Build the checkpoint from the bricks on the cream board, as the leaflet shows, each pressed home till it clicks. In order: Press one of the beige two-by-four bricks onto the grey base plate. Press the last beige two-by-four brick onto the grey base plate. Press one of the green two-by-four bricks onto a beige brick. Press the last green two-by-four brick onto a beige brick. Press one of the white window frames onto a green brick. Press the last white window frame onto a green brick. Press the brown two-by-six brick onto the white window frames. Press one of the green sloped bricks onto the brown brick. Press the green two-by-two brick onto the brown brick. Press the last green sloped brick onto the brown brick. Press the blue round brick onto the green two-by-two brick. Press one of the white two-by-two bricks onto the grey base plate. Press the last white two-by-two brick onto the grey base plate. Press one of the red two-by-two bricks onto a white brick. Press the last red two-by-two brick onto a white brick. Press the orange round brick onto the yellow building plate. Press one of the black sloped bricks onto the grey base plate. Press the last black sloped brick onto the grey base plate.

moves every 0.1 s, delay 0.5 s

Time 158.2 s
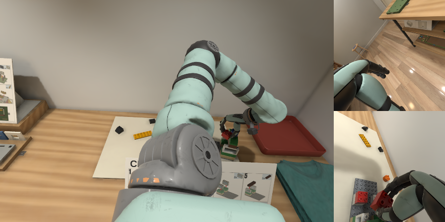C540 R571622372500600499449500586027t512519604i520558605m506559605e524540359 L426634197505600499599495489081t513510603i518411604m503411605e501633172 E416538

R495537515500520499500
R497543507500511500500
R498536502t503515497
R499525500500501499500
R499513499
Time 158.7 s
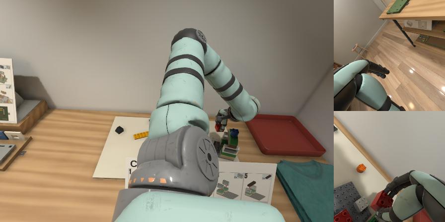C539 R567629386500600500510500599027t512519604i520558605m506559605e516535359 L426634197505600499599495489081t513510603i518411604m503411605e501633172 E416538

hold
hold
R500498499
hold
hold
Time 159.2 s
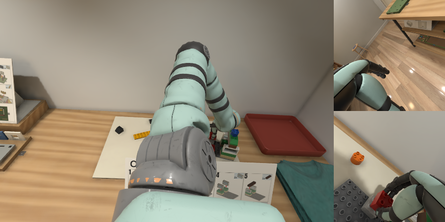C540 R566647389499600500526501597027t513519605i520558605m506559605e521545360 L426633197505600499599495489081t513510603i518411604m503411605e500633172 E416538

hold
R500498499
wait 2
R499500500
R499502500500501500500
R499502500
R499502499
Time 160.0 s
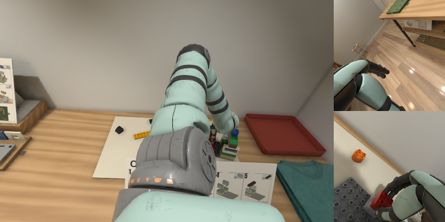C540 R566648389500600500526500597027t513519605i520558605m506559605e522545360 L426634197505600499599495489081t513510603i518411604m503411605e501633172 E416538

hold
hold
R500502499t501518495i499489497m499492498
R500505499t502529489i498484495m499487495
R500508499t503534486i498481494m499485494
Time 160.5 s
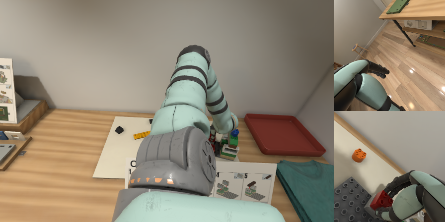C540 R566649389500600500526500596027t513519605i520558605m506559605e522546360 L426634197505600499599495489081t513510603i518411604m503411605e501633172 E416538

R500509499t504535485i497480493m499483493
R500507499
hold
hold
R500503499500500500500t503527490i499485496m500487496
R500499499t501510498i500495499m500496499
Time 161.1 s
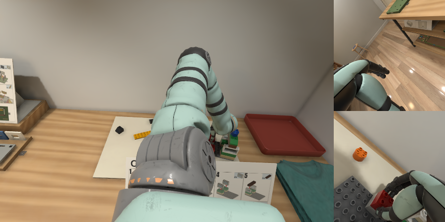C539 R567651390500600500526500596026t513520604i521558605m505558604e523547361 L426634197505600500599495489081t513510603i518411604m503411605e501633173 E416538

R500499499t500499500i500501500m500500499
R500499499t500499500m500501500
R500498499t500499500i500502500m500502500
R500496499t500499500i500502500m500502500
R500488499t500494500i500506500m500506500
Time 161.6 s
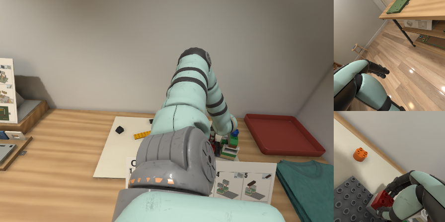C539 R566650389500600501526499596026t513520604i520558606m504559605e523547361 L426634197505600499599495489081t513510603i518411604m503411605e501633173 E416538

R497479502500499500500t500495500i500503500m500504500
R486476513500496500500t500494500i500505500m500506501
R475478526500492500500t500497500m501503501
R466488535500489500500
R461499540500487500500
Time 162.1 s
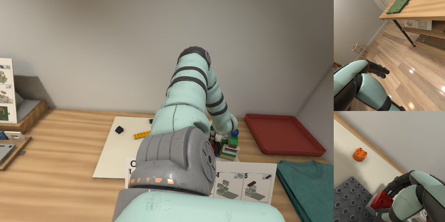C540 R566648389500600500526500596034t512516605i520562606m504562605e522545360 L426633197505600499599495489081t513510603i518411604m503411605e501633172 E416538

R465506537500488500500
R472510530500491500500
R483512518500495500500
R492512507501498500500
R497507501501499501500
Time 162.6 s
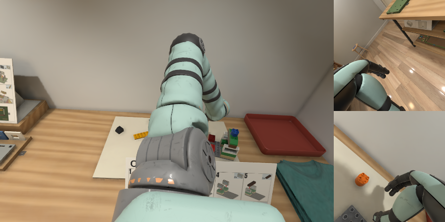C539 R552641404500600500510500599044t512511605i520567606m505567606e516538360 L426634197505600500599495489081t513510603i518411604m503411605e501633172 E416538

hold
hold
hold
R500505499
R500512499
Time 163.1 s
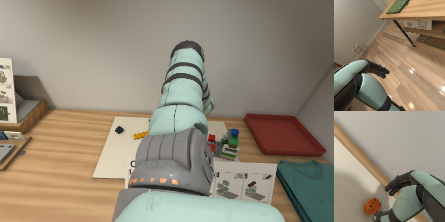C540 R544648413500600500501500600044t512511605i520567606m505567606e518543360 L426634197505600499599495489081t513510603i518411604m503411605e501633172 E416538

R500514500
R500514500500500499500t500504500i500497500m500497500
R500511499t500506500i500495500m500494500
R500507498i500495500
Rt500505500i500494500m500494500
Rt500504500i500494500m500494500
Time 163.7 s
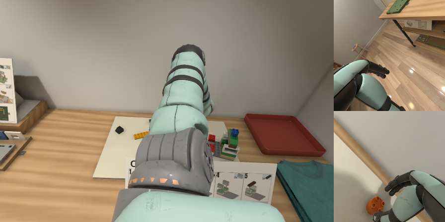C540 R544651413500600500501500600044t512511605i520567606m505567606e520547361 L426634197505600499599495489081t513510603i518411604m503411605e501633172 E416538

Rt500504500i500494500m500494500
R499497499t501500500i500494500m500494500
R498487499500498500500t501504499i500498499m500498499
R494476498500495500500t501511498i500496499m500497498
R483475494500485500500t501518496i499495498m500495497
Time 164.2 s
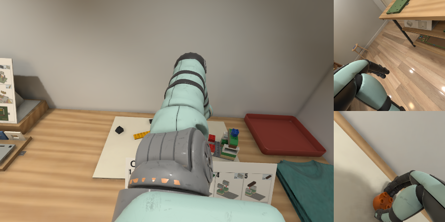C540 R544656413500600500501500600031t512517605i520560606m505560606e521551361 L426634197505600500599495489081t513510603i518411604m503411605e501633172 E416538

R471480491500475500500i499493498
R465487490500470501500t501516496i499492498m500492498
R464492489500468501500
R464495489499467500500
R463497489499467500500m499492497
